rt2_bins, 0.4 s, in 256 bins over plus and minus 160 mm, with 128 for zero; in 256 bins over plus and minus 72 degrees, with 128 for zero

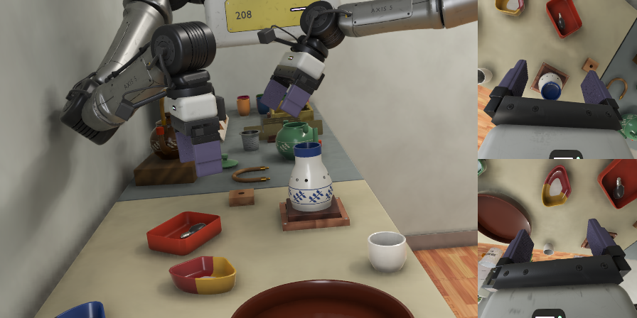R 515 -155 210, 1 2 -100, -94 -35 -1, 94. L 282 -11 244, 20 -56 -80, -94 -33 0, 94. Base. Camera 1337 -61 424, -97 -4 -26, -1 99 -10

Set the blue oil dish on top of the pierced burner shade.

0 128 128 128 128 128 128 0 132 118 141 128 128 128 0 128 128 128
